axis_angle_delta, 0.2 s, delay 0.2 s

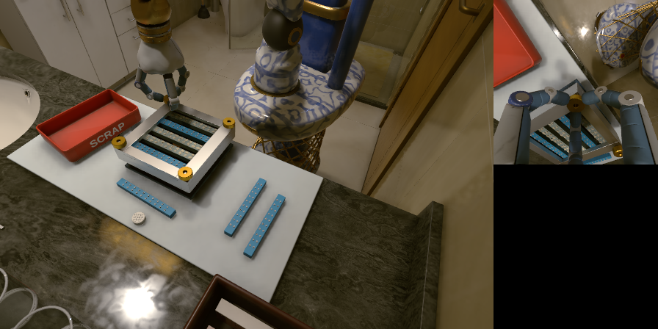R 432 -41 81, 1 0 -100, -60 80 0, 21, tips 0 -19 132, 17 9 133, -16 9 132. Camera 722 414 481, -51 -39 -77, -65 76 4

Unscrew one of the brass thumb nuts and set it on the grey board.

position: 0.0 0.0 0.1; rotation: -0.02 -0.01 1.00 29.3; gripper: 0.7; thumb: 0.0 0.2 -0.1; index: -0.4 -0.2 -0.2; middle: 0.5 -0.1 -0.3
